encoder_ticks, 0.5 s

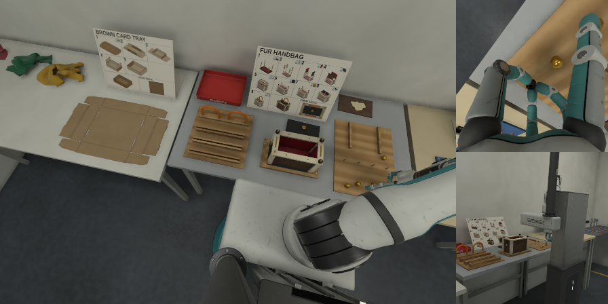R joints 55 58 95 0 27 -49, 370 -445 41, 0 0 -100, 99 -11 0, 13, tips 0 -15 133, 101 -33 139, 8 11 132, -9 13 132, -96 -31 142. Torso joints 874. Base. Camera -1 197 938, 38 9 -92, 24 -97 0
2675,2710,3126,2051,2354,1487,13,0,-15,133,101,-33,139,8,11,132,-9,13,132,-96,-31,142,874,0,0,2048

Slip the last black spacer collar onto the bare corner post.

2587,2503,3345,2050,2343,1576,0,0,-12,130,101,-32,139,7,8,131,-7,10,131,-94,-31,143,874,0,0,2048
